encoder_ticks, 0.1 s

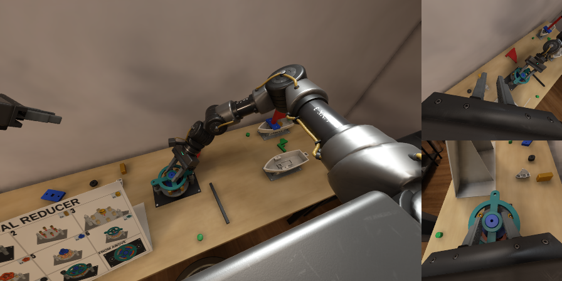R joints 86 21 -121 91 -18 20 -119, 496 -4 126, -17 69 -70, 97 24 0, 43. L joints 95 52 -69 103 -74 6 -84, 598 252 415, 41 -49 -77, -77 -64 0, 23. Torso joints 817. Base. Camera 124 -28 711, 62 -23 -75, -35 -94 0
3025,2287,666,3083,1842,2277,697,43,3127,2637,1267,3224,1210,2121,1089,23,817,0,0,2048

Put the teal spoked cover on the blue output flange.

3019,2285,665,3077,1845,2277,693,33,3127,2637,1267,3224,1210,2121,1089,23,817,0,0,2048
